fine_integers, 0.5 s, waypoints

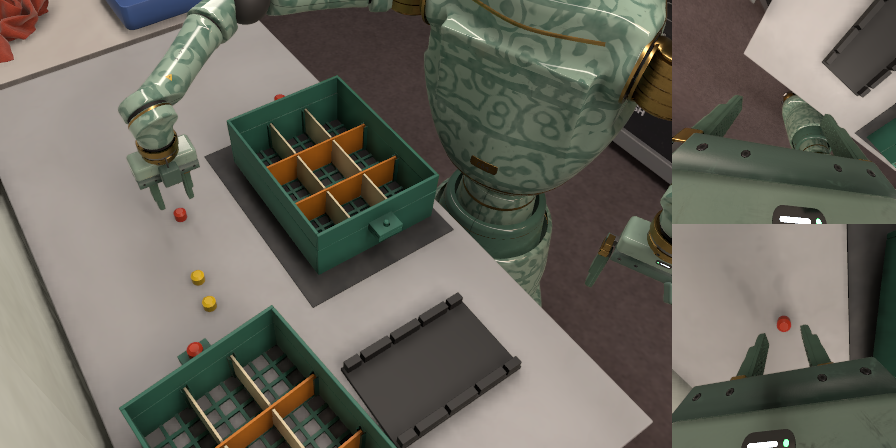R 602 -419 59, -1 -1 -100, -92 40 1, 46. L 421 340 209, 0 0 -100, 8 -100 0, 110. Base. Camera 1028 275 935, -50 -37 -79, -60 80 0
60230,-41892,5912,17112,-26159,13,4574,42067,34042,20852,-31367,-1249,-53,10995,0,0,0

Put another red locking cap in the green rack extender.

60130,-41894,1351,17061,-26316,53,4574,42055,34056,20846,-31366,-1249,-50,10995,-3,4,3
